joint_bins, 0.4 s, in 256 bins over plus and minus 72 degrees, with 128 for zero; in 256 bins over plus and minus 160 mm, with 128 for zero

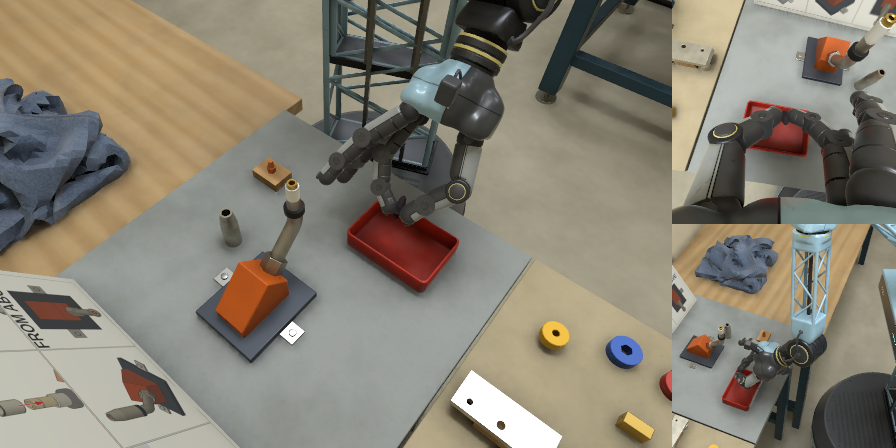R joints -4 42 30 135 -119 54 -119, 618 170 100, 64 -22 -74, -25 -97 6, 4, tips 0 -14 175, 30 95 177, 0 14 177, -30 94 177. Torso joints 564. Camera 1002 202 564, -57 -18 -80, -31 95 1

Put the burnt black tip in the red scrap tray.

125 132 126 128 124 132 129 0 128 128 128 128 128 128 128 128 128 128 128 128 128
